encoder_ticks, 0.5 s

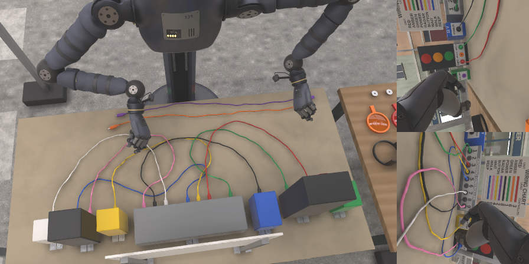R joints 22 54 -72 134 -24 -79 26, 420 -220 97, 51 -57 -65, 76 64 4, 11, tips 15 28 124, 15 66 125, 6 44 74, -10 40 66, -21 39 60. L joints -19 100 -50 126 -48 -62 82, 355 497 101, 45 68 -58, -86 51 -8, 11, tips 15 -28 124, 15 -65 125, 6 -43 74, -10 -40 66, -22 -39 59. Torso joints 772. Base. Camera 867 -46 1274, -38 6 -92, 11 99 2
2299,2660,1232,3574,1771,1145,2341,11,15,28,124,15,66,125,6,44,74,-10,40,66,-21,39,60,1828,3189,1477,3478,1507,1342,2978,11,15,-28,124,15,-65,125,6,-43,74,-10,-40,66,-22,-39,59,772,0,0,2048

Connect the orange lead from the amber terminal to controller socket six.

2174,2745,1239,3590,1679,1052,2538,12,15,28,124,15,65,125,6,44,74,-10,40,66,-21,39,60,1824,3148,1431,3519,1664,1192,3015,11,15,-28,125,15,-65,125,6,-43,75,-10,-40,66,-21,-39,59,771,0,0,2048
